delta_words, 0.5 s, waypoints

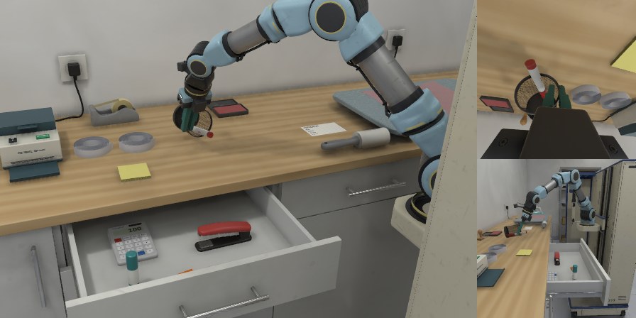R -131 554 1316, -22 89 39, -87 -1 -48, 8. Camera 1537, 1 44 90, 100 -2 0

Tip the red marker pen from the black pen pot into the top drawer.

R right 33 up 34 near 51 tipnear 15 cw 14 tipright 6 close 8
